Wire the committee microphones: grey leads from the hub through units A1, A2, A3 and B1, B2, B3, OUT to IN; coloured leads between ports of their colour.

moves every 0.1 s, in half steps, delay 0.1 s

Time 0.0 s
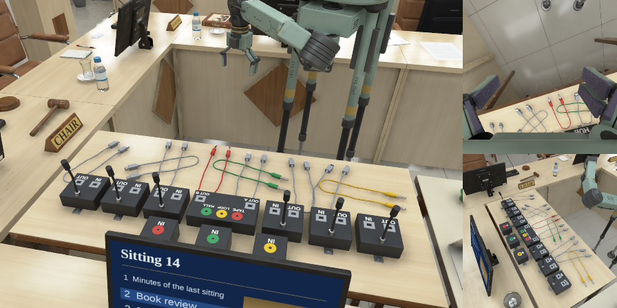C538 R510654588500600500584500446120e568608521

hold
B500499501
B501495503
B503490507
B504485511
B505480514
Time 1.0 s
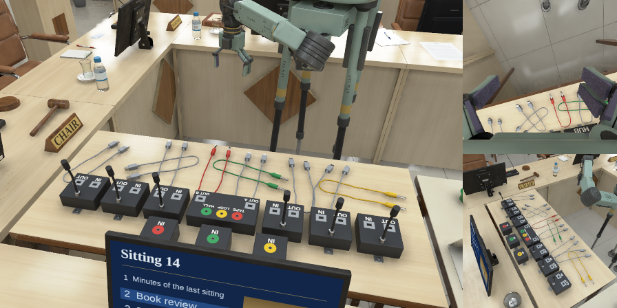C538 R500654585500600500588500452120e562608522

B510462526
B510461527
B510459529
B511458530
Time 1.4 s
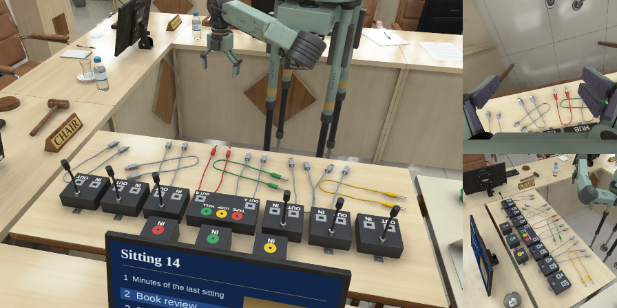C538 R490654581500600500591500459120e556608523

B511458530
B511458529
B511458529
B511459529
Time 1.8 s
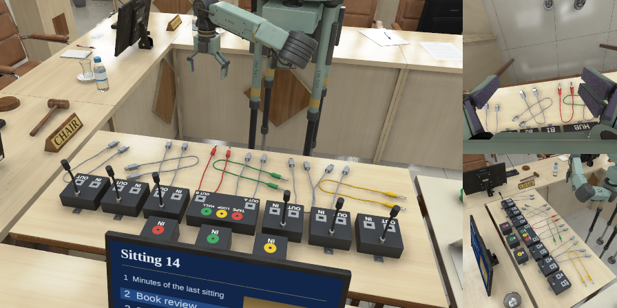C538 R476654575500600500595500468120e550608524

B510461527
B509464525
B508467523
B508470521
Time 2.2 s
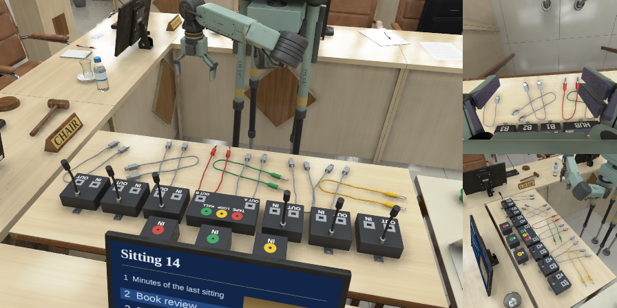C538 R468654570500600500597500475120e544608524

B507474519
B505478515
B504482512
B503487509
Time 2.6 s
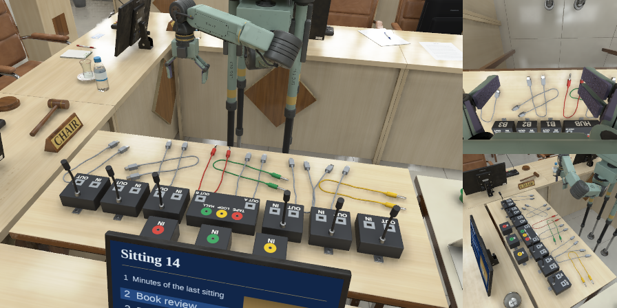C538 R461654565500600500598500480120e540608524

B502492506
hold
hold
hold
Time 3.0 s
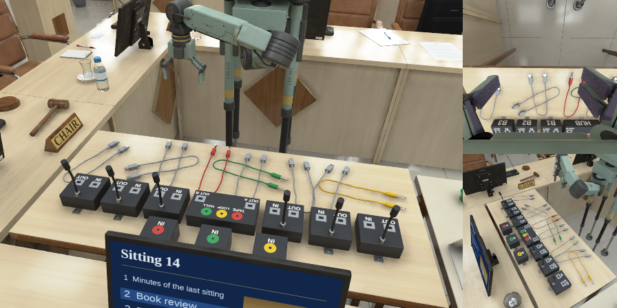C538 R460654564500600500598500481120e539608523

hold
hold
R500500500500456500460e502494504
R500500500500412500460e505490506
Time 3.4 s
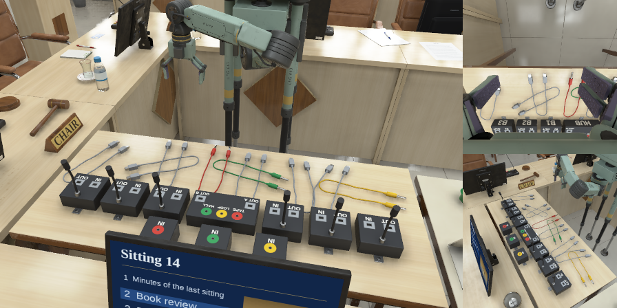C538 R460654564500600500600500494119e540608524

R500500500500396500460e502494504
R500500500500394500460e500502498
R500500500500394500460e498506496
R500500500500396500460e500500500
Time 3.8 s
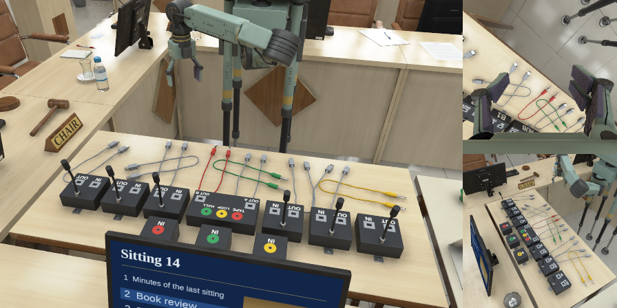C538 R460654564500600500575500566087e540608524

R500500500500396500460e502500500
R500500500500394500460e500504498
R500500500500396500462e502494504
R500500500500396500500e505490506
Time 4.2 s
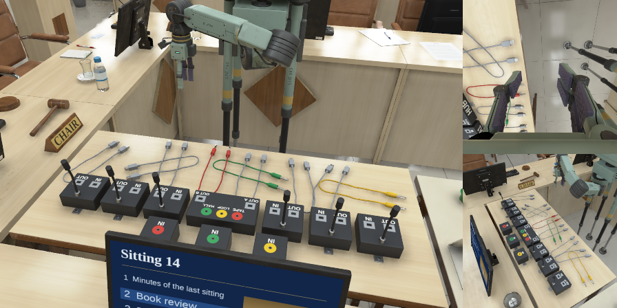C538 R460654564500600500507500600051e540607524

R500500500500394500500e500500500
R500500500500394500500e498506496
R500500500500396500500e500500500
R500500500500394500500e502498502
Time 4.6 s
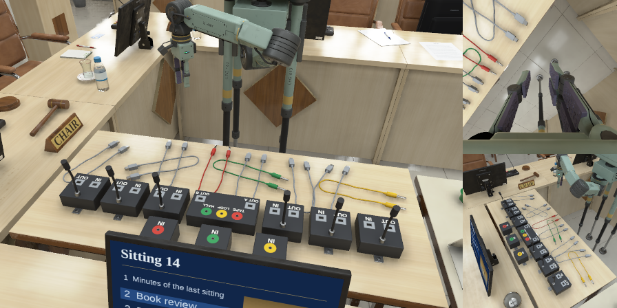C538 R460654564500600500428500569031e540607524

R500500500500396500500e498502498
R502498498500400500500e502502498
R515494491496436500500e518500502
R534488479490476503500e539504507
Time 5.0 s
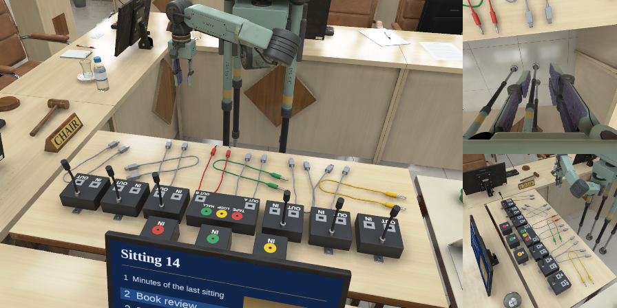C538 R461653563500600499402500520031e541607524

R553482467486498503500
R567476458484500503500
R576474451480500502500
R584470447478500502500
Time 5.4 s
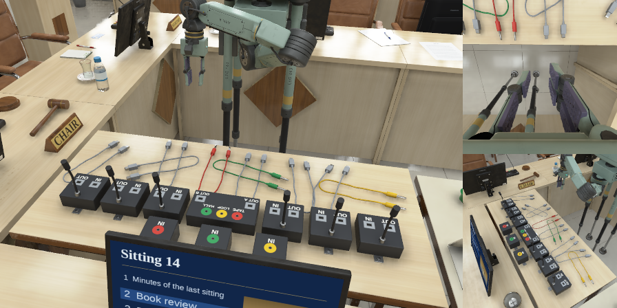C538 R477648553497599485402500518031e557609528

R587470444478500504500e602516543
R584470447478500504500e608506559
R586470446478500502500e612492585
R588468446478500502500e611492601
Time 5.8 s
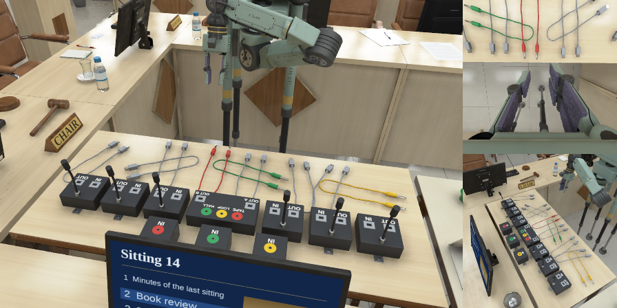C538 R493642543494596472402499518031e581611541

R588468446478500502500e602502606
R584470447478500502500e587514599
R585470444478500504500e579522604
R584470447478500504500e569526602
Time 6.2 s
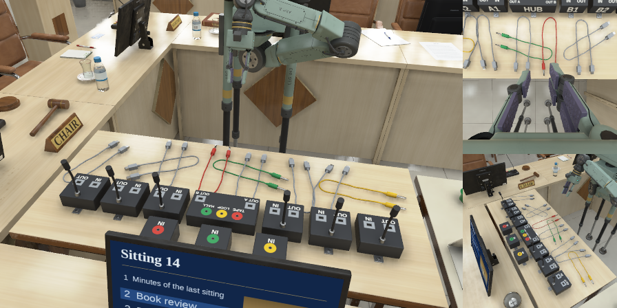C538 R512635531491590457402499519031e601614563

R586468446478500504500e557532595
R582468447478500502500e544548568
R576472451480500502500
R566476456482500504500
